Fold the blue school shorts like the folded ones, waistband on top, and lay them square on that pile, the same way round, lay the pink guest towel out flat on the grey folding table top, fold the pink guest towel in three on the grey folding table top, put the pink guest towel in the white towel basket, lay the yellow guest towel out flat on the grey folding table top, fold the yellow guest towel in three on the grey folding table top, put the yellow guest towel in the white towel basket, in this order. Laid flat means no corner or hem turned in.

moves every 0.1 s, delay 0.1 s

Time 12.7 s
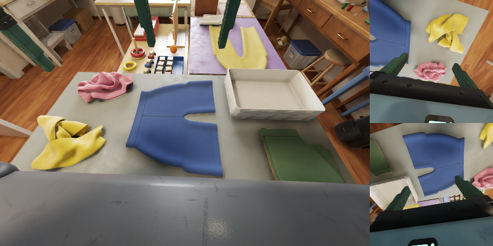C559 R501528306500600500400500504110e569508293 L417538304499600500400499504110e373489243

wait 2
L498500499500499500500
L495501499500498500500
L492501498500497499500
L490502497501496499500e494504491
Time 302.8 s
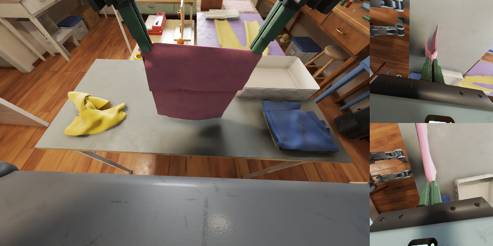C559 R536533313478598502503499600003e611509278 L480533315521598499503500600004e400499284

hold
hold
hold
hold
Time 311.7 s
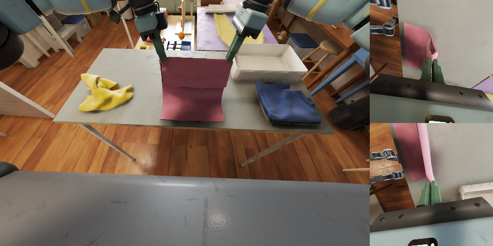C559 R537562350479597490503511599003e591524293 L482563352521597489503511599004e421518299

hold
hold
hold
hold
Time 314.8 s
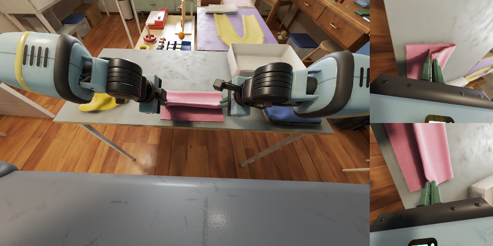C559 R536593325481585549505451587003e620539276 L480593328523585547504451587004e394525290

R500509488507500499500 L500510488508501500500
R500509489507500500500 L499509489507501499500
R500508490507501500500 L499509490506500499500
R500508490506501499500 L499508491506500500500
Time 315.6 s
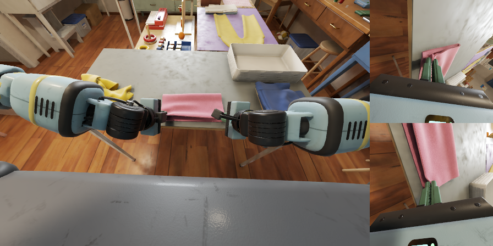C559 R536600317483575564505436577003e621547274 L480600320524575561504436577004e394534291

hold
R500502500501500500500 L499502499501500500500
R499503499 L499504499
R499503499
hold
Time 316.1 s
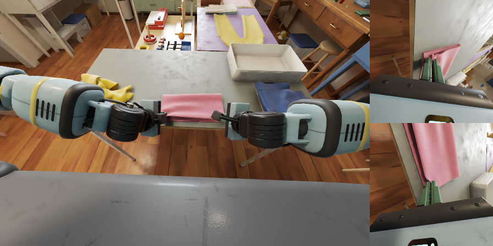C559 R535601317483575564505436576003e621548274 L480601320525575561505436577004e394534291

hold
hold
R500500500500500500515 L500500500501500500514
R500500500500500500510 L500500500501500500509
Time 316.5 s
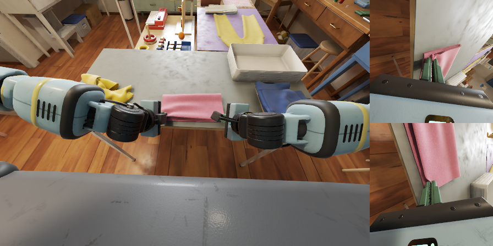C559 R535601316483575564505436576003e621548274 L480601320525575562504436576008e394535291

hold
hold
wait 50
R500493490499500499500e500492502 L500494490498500500500
R500486481497500499500 L499487481496499501500
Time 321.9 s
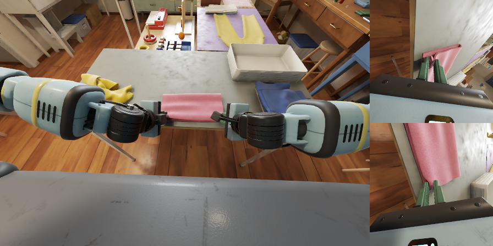C559 R535601316483575564505436576013e621548274 L480601320525574562504435576013e394535291

R500483483494501500500 L499482483493499501500
R500482491490501500500 L501481490490500501500
R499483497487500500500 L501483496488499501500
R498483499485500500500 L501483499486499502500
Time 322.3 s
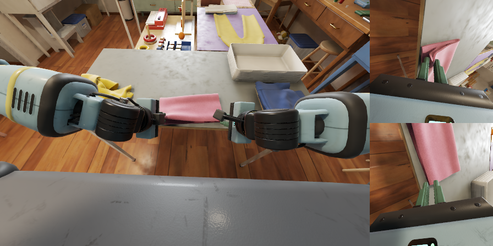C559 R535594310483580557505443582013e621542275 L480594313523581554505443582013e393529290

R499486500484500499500 L502485501485499502500
R499490504484500498500 L502489505484499503500
R499493512484501498500 L502493511484499503500
R499494519485501499500 L503494518485499503500e512492505
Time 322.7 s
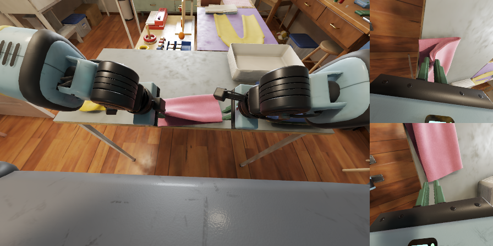C559 R535588311485591537504463593013e620535277 L480588314519591536505463593013e395521290

R499495524486500499500e485492512 L503495524486498503500e516495508
R499497527487500498500 L503497527487499503500e517500509
R500498527488500498500 L502499527489499503500
R500499525490500499500 L501500525491499502500
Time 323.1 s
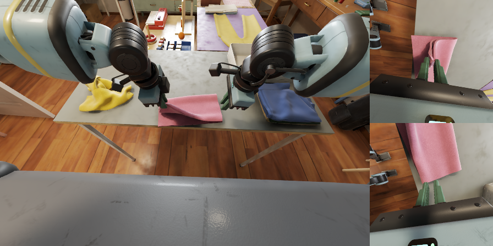C559 R534586320487598517504483599013e613532282 L482586323514598515504484599013e401520293

R500500515495500499500 L501500514495499501500
R500500505 L500500504
R500499499500500500500 L500499500
hold
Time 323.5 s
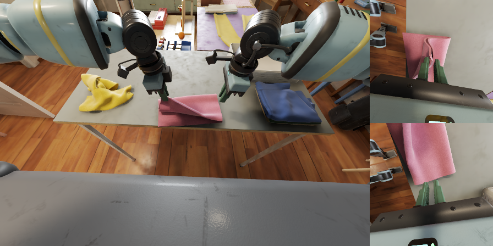C559 R534586327489599508504493600013e608533285 L482586329512599506503494600013e405522295

hold
R500501501 L499501498504500501493
L499502496508499501493
L499503493510498501500
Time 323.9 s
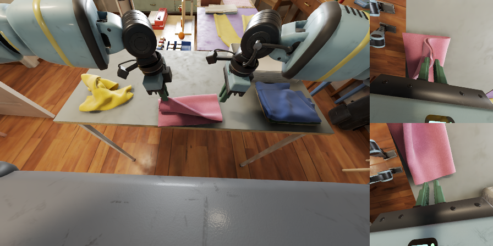C559 R534586327488599508504493600013e608533285 L482586329512599509503491600006e405521295

L498504492511498502500
L498505491512498502500e498492497
L498507490513498501500
L498509487513497501500
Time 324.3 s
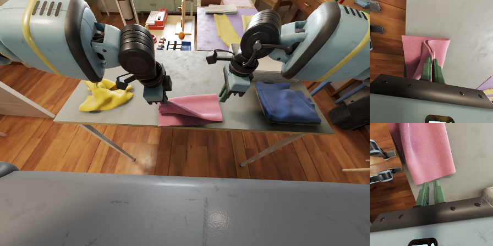C559 R534586327488599508504493600013e608533285 L481588326509596525501474597005e403518293

L497511486514497501500
L497513486513497501500
L497514485513497500500
L497514484513498501500
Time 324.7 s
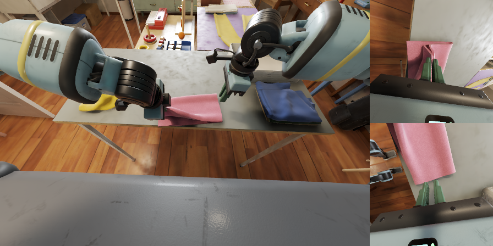C559 R534586327488599508504493600013e608532285 L480592320507589545497455589005e404519294

L497515483512498501500e513511508
L497514485510498501500e514512507
R500500500e499503501 L498512487509498500500e513512507
Re501503500 L498509492
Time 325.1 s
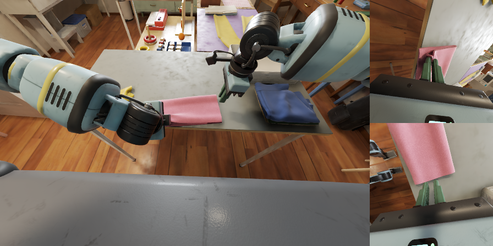C559 R534586328488599508504492600013e608533285 L479599314504579561495439579005e408525297

hold
L499501499500500501500
hold
hold
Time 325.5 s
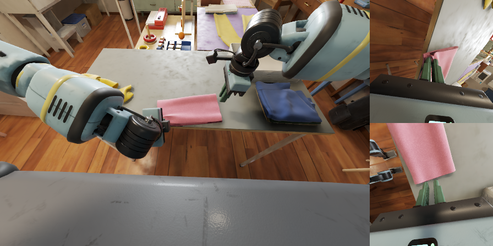C559 R534586327488599508504493600013e608532285 L479600312504576565494436576005e410526298

L501501497
L501500494
L501500493
L500500494500499500500
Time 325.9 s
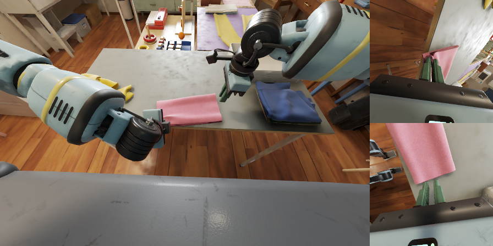C559 R534586327488599508504493600013e608532285 L479600310504576565494436576005e411526298

L500500496
hold
hold
hold
L500501500500500500527
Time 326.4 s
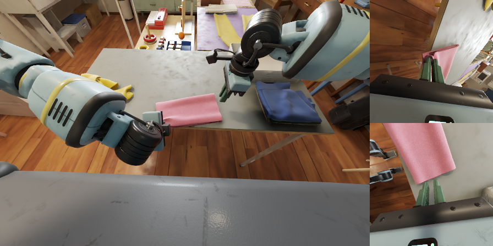C559 R534586327488599508504493600013e608532285 L479600309503576565494436576005e412527298

hold
L500500500
hold
hold
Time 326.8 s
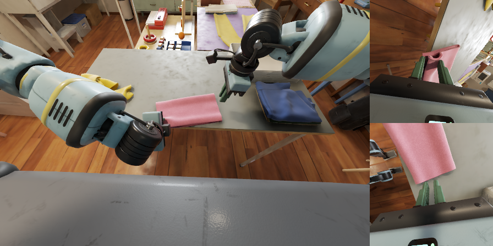C559 R534586327488599508504493600013e608532285 L479600309503576565494436576032e412527298

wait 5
L500497497
L500494494
L500492492
L500492491
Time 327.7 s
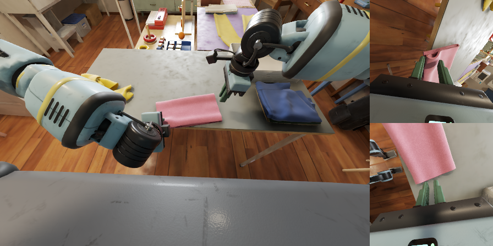C559 R534586327488599508504493600013e608532285 L479598307503576565494436576032e412526298

L500492491
L500493493499500500500
hold
L500499499
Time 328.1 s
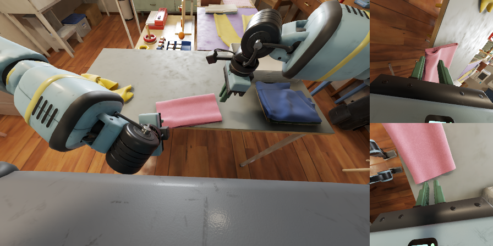C559 R534586327488599508504493600013e608532285 L479595304503577564494436577032e412524298

hold
hold
R491501501499498498540
R482502502498495497540
R476503503498494496540
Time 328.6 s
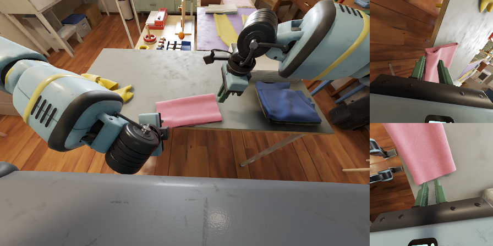C559 R532586327490599506501494600024e606532286 L479595303503577564494436577032e412524298

R476505503498493495529
R474508503497492494500
R473510503497492494500
R473512503498494496500
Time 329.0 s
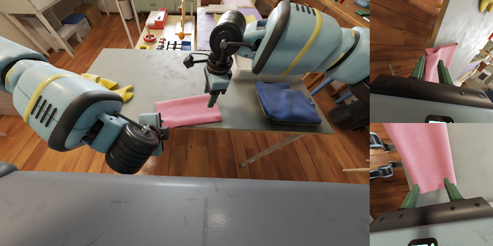C559 R521589328497600501490498600060e594532293 L479595303503577564494436577032e412524298

R474514503499497498500
R478516502
R483518502
R490519501
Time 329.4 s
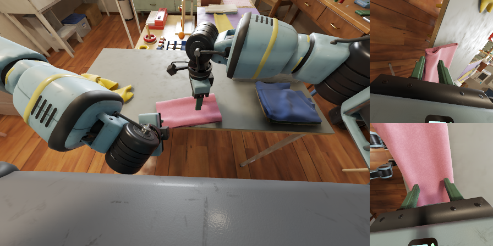C559 R510595329500600500486500599060e581535296 L479595303503577564494436577032e412524298

R495519500
R499511500
Re500498500
hold
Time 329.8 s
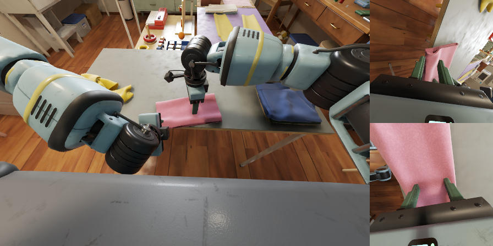C559 R509601330500600500486500599060e578539297 L479595303503577564494436577032e412524298

hold
hold
R500501500
hold
R500501500
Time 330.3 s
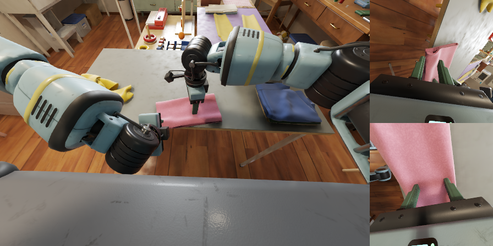C559 R509601330500600500486500599060e578538297 L479595304503577564494436577032e412524298

R500501500
hold
R500501500
R500502500
hold
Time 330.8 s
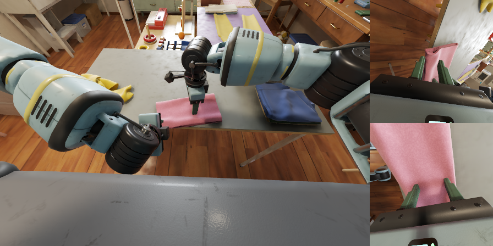C559 R509602330500600500486500599060e578538297 L479595304503577564494436577032e412524298

hold
hold
R500500499
R501501496500502500500
R502501494500504500500
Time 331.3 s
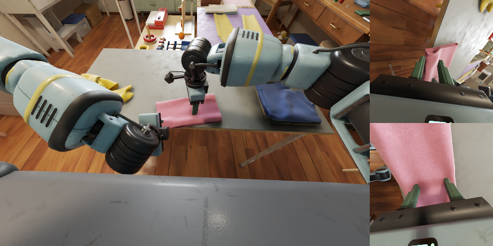C559 R509602329500600500486500599060e578539297 L479595304503577564494436577032e412524298

R502501493500504500500
R501501493500504500500
R501501493500504500500
R501501493500504500500
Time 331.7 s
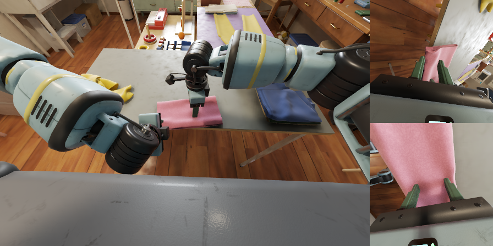C559 R509602326500600500493500600060e580539297 L479595304503577564494436577032e412524298

R502501493500504500500
R502501493500504500500
R502501494500504500500
R501501494499504500500
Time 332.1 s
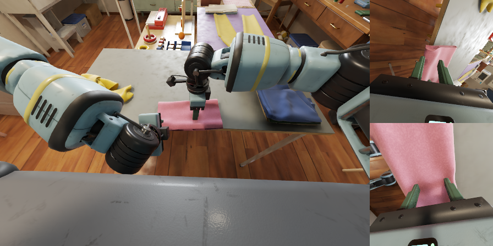C559 R510602324500600501499499600060e582539296 L479595304503577564494436577032e412524298

R501501493499504500500
R501501494
R501501497500501500500
hold
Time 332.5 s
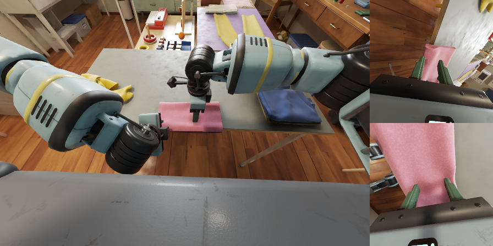C559 R510602321500600500503500600060e583539296 L479595304503577564494436577032e412524298

hold
R502488500
R505476500501501499500
R511474499506501499500
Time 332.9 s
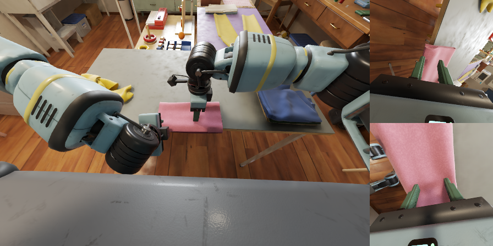C559 R511599321500600500504500600060e584538296 L479595303503577564494436577032e412524298

R517480498511500500500
R524485497514500500500
R528490496516500499500
R526494496516500499500
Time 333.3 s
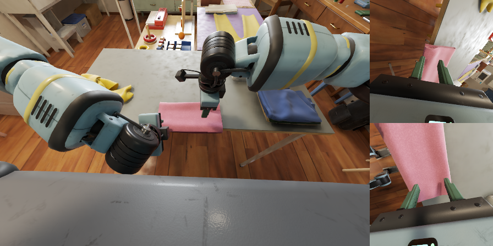C559 R519591320501598517504483598060e592532293 L479595304503577564494436577032e412524298

R522496496515500499500
R516497496514500499500
R512499496511500499500
R507500497506500500500
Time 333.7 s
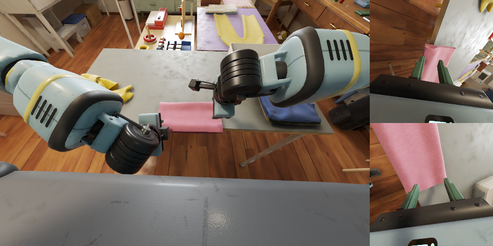C559 R528589318502592539504461592060e603529288 L479595304503577564494436577032e412524298

R503500499502500500500
hold
hold
hold
L501500501 B499500500
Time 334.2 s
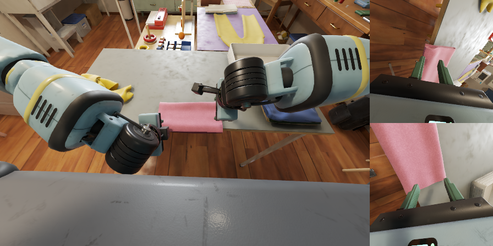C559 R529589318502591542504458591060e605530287 L479595304503577564494436577032e412524298

L501500503 B497500500
L500500505 B495500500
L500500507 B493500500
L500500509 B491500500
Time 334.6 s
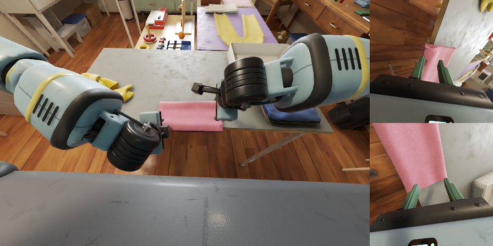C559 R529589318502591542504458591060e605530287 L479595305503577564494436577032e412524298

L500500511 B490500500
L501499512 B488500500
L501500513 B487500500
L500500514 B486500500
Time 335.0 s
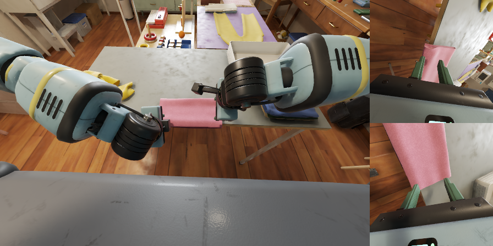C559 R529589318502591542504458591060e605530288 L480595310503577564494436577032e410524298

L500500515501500499500 B485500501
L501500516 B484500501
L501500516500500500500e497496499 B484500500
L501500516e500495499 B484500500
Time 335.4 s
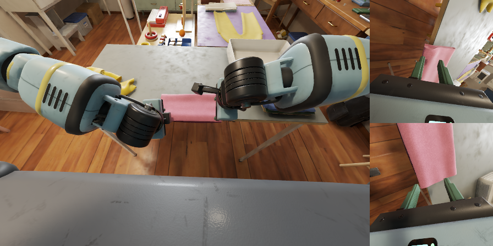C559 R529589318502591542504458591060e605530288 L480595317504577564493436577032e408524298

L501500516 B484500500
L500500515 B485500500
L500499515 B486500500
L501500515 B487500500
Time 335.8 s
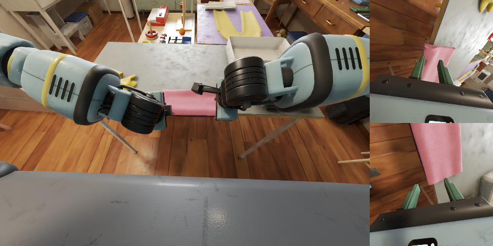C559 R529589318502591542504458591060e605530288 L480595324503577564493436577032e408523297

L501500513 B488500500
L500500511 B489500500
L500500509 B491500500
L500500507 B493500500
